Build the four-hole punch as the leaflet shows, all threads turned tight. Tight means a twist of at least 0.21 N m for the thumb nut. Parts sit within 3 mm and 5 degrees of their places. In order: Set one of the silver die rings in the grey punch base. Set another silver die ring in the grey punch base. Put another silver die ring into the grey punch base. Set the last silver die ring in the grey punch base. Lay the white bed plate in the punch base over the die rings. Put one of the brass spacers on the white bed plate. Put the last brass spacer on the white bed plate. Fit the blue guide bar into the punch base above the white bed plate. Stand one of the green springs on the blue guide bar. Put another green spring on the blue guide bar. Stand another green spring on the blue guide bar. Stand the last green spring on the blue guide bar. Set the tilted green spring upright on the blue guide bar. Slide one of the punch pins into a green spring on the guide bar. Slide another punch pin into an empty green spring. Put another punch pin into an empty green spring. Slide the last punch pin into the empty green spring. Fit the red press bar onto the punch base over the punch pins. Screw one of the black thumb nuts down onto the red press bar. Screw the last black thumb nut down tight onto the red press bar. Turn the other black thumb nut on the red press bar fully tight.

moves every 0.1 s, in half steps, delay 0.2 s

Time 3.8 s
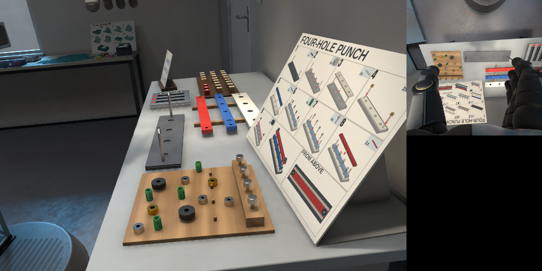C523 R449498425499600500503500600152t500408676i530590678m500590678r470590678e354364432

hold
B505500500
B518500500
B534500500
B544500501
B544500501
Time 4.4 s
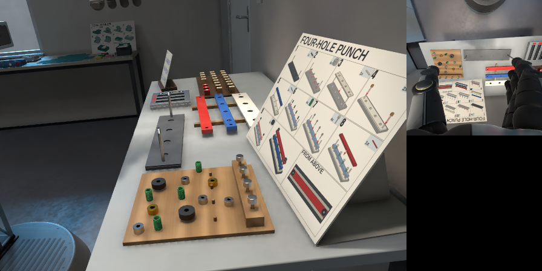C523 R454497425500600500503500600152t500408676i530590678m500590678r470590678e357364432

B536500501
B520500500
hold
hold
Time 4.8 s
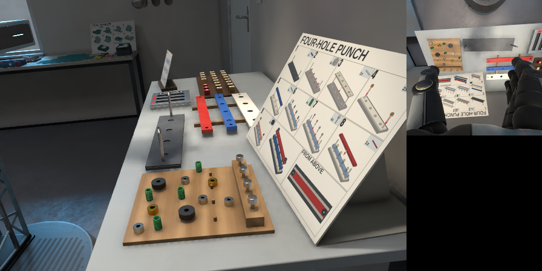C523 R472498425499600500503500600152t500408676i530590678m500590678r470590678e374364432

hold
hold
hold
Ri500507497r500507497
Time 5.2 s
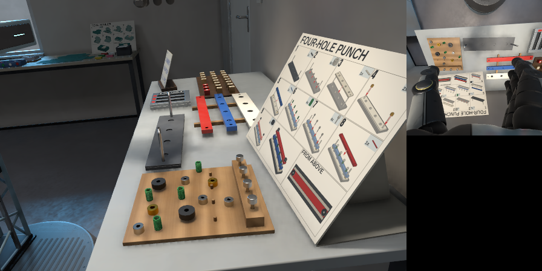C523 R472498425499600500503500600152t500408676i530590678m500590678r470590678e376364432

Ri500517491r500517491
Ri500523487r500523487
Ri500522486r500522486
Ri500516489r500516489
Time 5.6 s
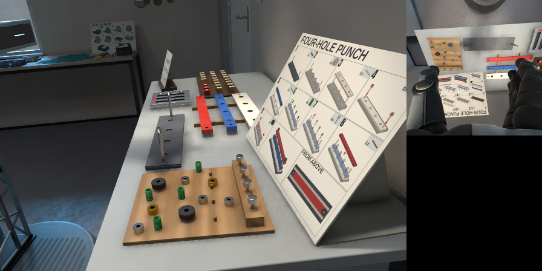C523 R472498424499600500503500600152t500408676i530601673m500590678r470601673e376364432

Ri500511492r500511492
Ri500507494r500507494
Ri500505496r500505496
R500498500t500502500m500498500
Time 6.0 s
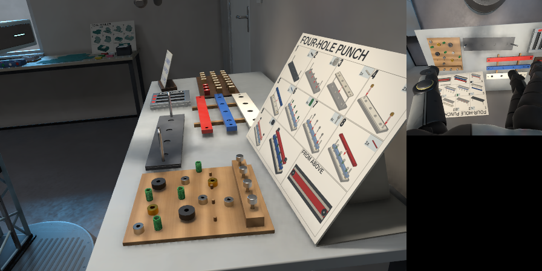C523 R472498424499600500503500600152t500407676i530622659m500590678r470622659e376364432

R500496500t500506500i500501499m500495500r500501499
R500492500t500508500m500492500
R500486500t500510500m500490500
R500478500t500510499m500490499
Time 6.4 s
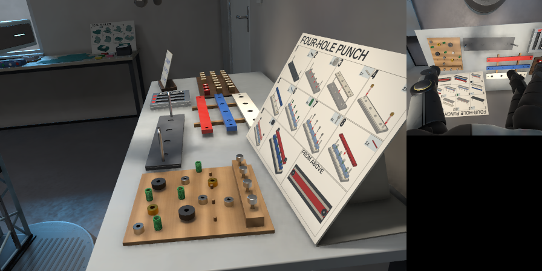C523 R472497424499600500503500600151t500412676i530624657m500586679r470624657e376364432

R499472496t500509499m500490499
R501476491500498500500t500507500m500490500
R506502485500494500500t500506500m500490500
R507532478503490501500t500506500m500489500
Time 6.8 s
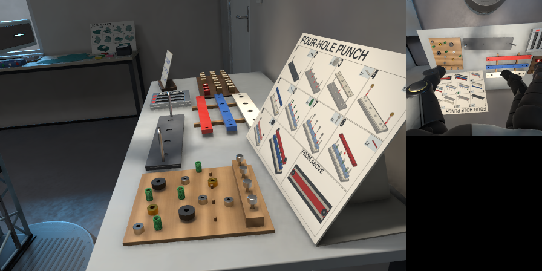C523 R472492424499600500503500600126t500423676i530624657m500573678r470624657e374363433

R507548477503490501500t500507500m500489500
R506550475502490499500t500508500m500489500
R507548477502490499500t500508499m500488500
R507550477502492499500t500509500m500488500
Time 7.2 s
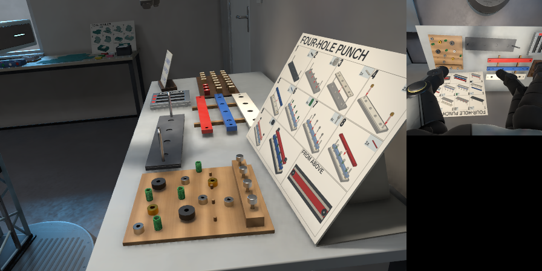C523 R473499420499600502496498600107t500430676i530624657m500560678r470624657e377365429

R507550477502492499500t500509500m500488495
R507548477502490499500t500509500m500489489
R507548477500490500500t500509500m500489485
R508548474500490500500t500509500m500490487
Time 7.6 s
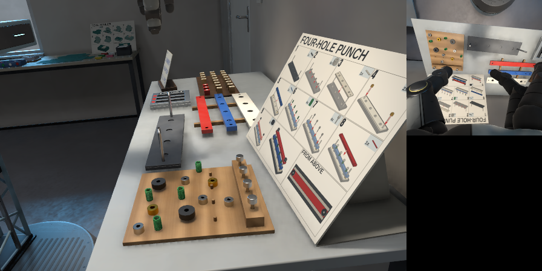C523 R475510415499600503489497599082t500439676i530624657m500544675r470624657e383369423

R507548477502492499500t500509498m500490492
R507548477501492497500t500510493m500490497
R507548477499490498500t500511488m500490499
R507548477500490500500t500511485m500495500
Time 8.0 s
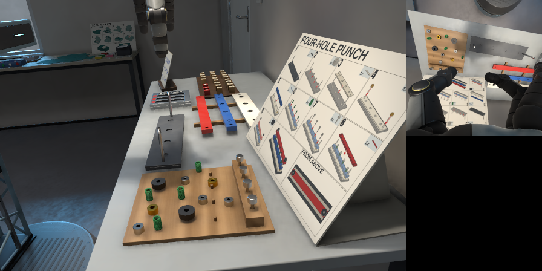C523 R476522409499600504481496598054t500452674i530624657m500529660r470624657e391376415

R509548476500492500500t500510488m500495500
R506548475500490500500t500510493m500496500
R507548477502490499500t500508497
R507548477501492497500t500506500
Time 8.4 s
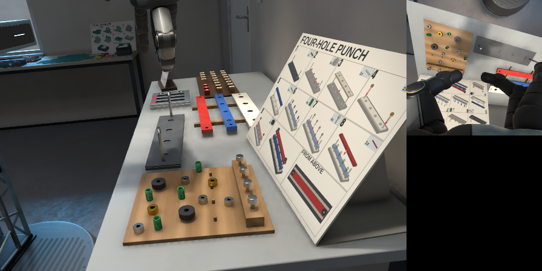C523 R478531404498600504475495597035t500465659i530624657m500523660r470624657e396380411

R506548475499492498500t500505500
R507548477500490500500t500506500
R507548477500490500500t500505500
R506550475499490498500t500501500
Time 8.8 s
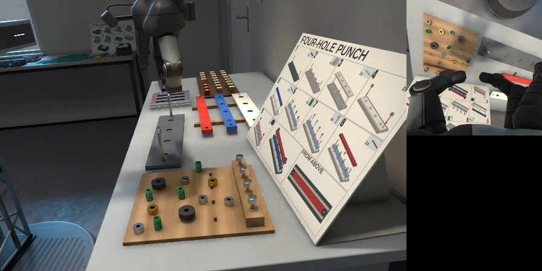C523 R479543398498600505467494594025t500473658i530624657m500520660r470624657e402389403

R507548477499490498500t500501499i500499501m500497499r500499501
R507548478500492500500t500501500i500501500m500500501r500501500
R507548478500492500500t500501500i500500501m500499500r500500501
R507548477499492498500t500502500i500501500m500501500r500501500
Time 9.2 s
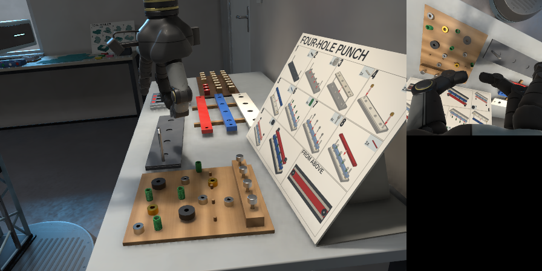C523 R481552394498600505461494592021t500475657i530624657m500519660r470624657e406395399

R505546479497492499500t500502500m500501500
R505546484499492498500
R504544488500494500500
R502540489500496500500
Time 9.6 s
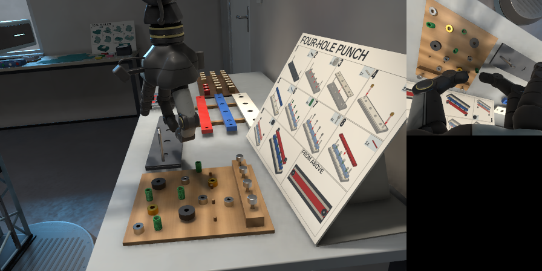C523 R482564389498600505455495589020t500477658i530625657m500520660r470625657e411404393

R502536493
R502532495
R501530497
R499526498500498500500
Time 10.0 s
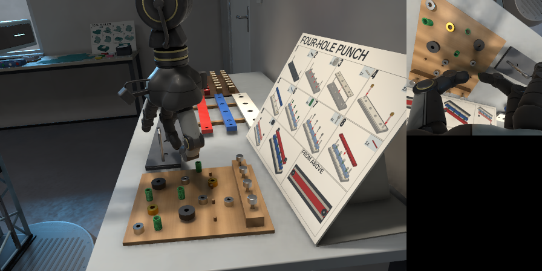C523 R483571387497600505453494588020t500477658i530625657m500520660r470625657e414409391

R498524501
R500520500
R501514502
R501510502
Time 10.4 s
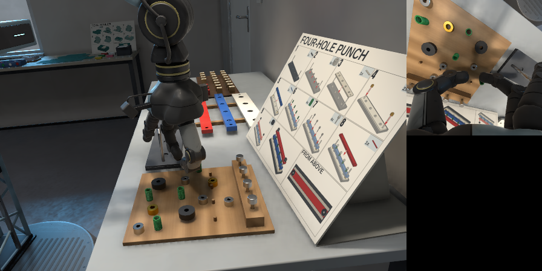C523 R483577387497600505452494588020t500477658i530625657m500520660r470625657e416414390

R500508500
hold
hold
hold
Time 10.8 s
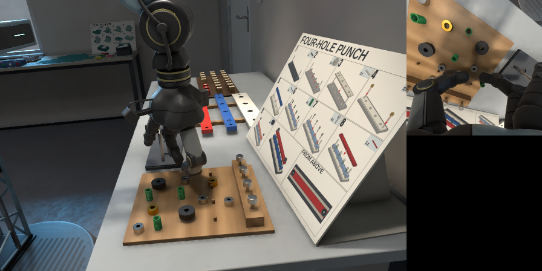C523 R483579387497600505452494588020t500477658i530625657m500520660r470625657e418416389

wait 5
R499512503
R498524505
R499532504
R500530500
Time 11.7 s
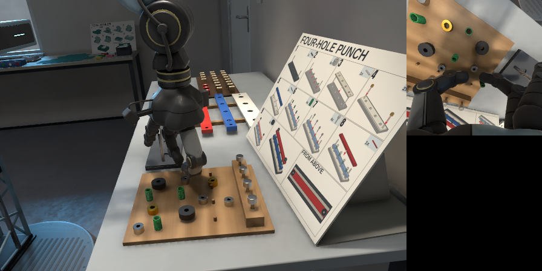C523 R483580387497600505452494588020t500477658i530625657m500520660r470625657e418416389

R499522498
R499514498
R500506500
hold
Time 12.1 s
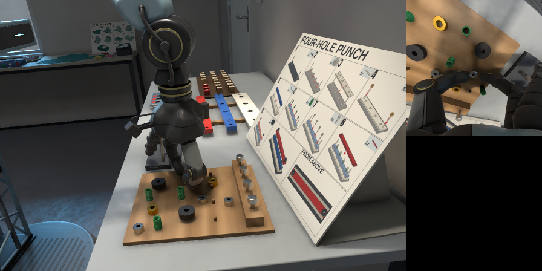C523 R483586387497600505452494588020t500477658i530625657m500520660r470625657e421421389

hold
Rt500503500m500497500
Rt500505500m500495500
hold
Rt500504500m500495500
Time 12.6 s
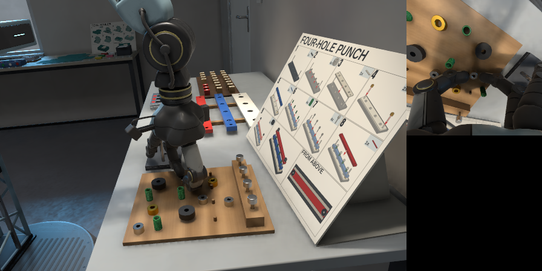C523 R483587388497600505452494588019t500478658i530625657m500520660r470625657e421421389

Rt500499500m500499500
Rt500500499i500497503m500497498r500497503
Ri500493506r500493506
Rt500502499i500493506m500497499r500493506
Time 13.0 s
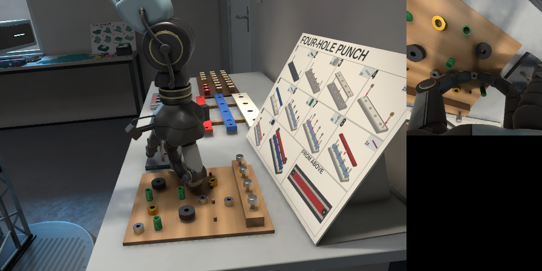C523 R483587388497600505452494588012t500481658i530625657m500516660r470625657e421421389

hold
Ri500495504r500495504
Ri500495504r500495504
R500500500
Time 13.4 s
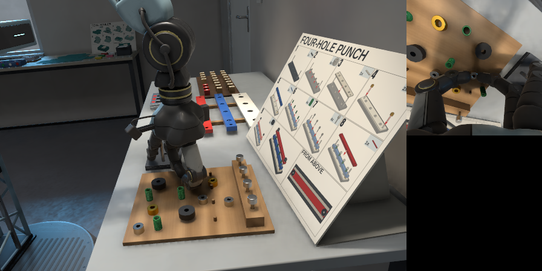C523 R483587388497600505452494588011t500481657i530618663m500515660r470618663e421421389

R500498500
R500494500
R500494500
R500492500
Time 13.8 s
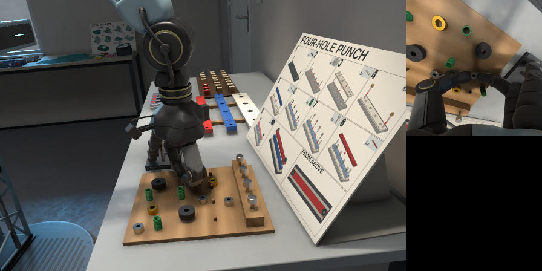C523 R483587388497600505452494588011t500481657i530614666m500515660r470614666e421421389

R500490500
R500482500
R500472500
R500472500
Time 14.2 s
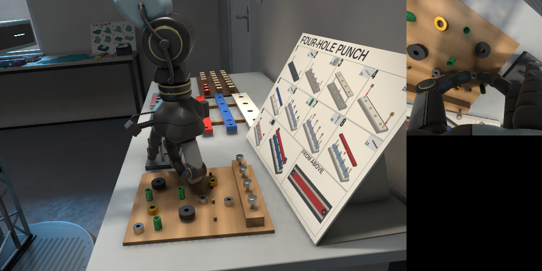C523 R483585388497600505452494588011t500481657i530614666m500515660r470614666e420419389

R498480501
R501490502
R501496502
hold
